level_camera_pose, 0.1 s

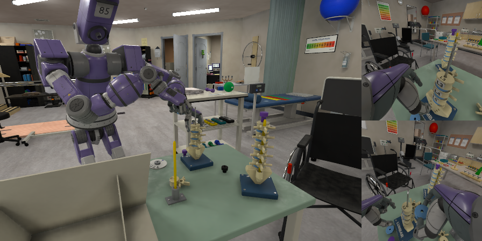R -1 216 839, 18 92 34, 88 1 -48, 20, tips 17 22 106, 17 70 108, 6 44 67, -10 41 60. L 65 321 933, -2 82 -58, -100 0 5, 31, tips 15 -15 124, 15 -79 125, 6 -43 74, -10 -40 66. Base. Camera 473, -1 28 96, 100 2 0
R500554460518592534588501452020t500500500i500500500m500500500r500500500 L516580483498582442400500505031t500500500i500500500m500500500r500500500 B500500500

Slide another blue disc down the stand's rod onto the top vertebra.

R509547465515592536591501459017t500502499i501497499m500500499 L516580483498582442400500505032t499500500m500500499r500500499
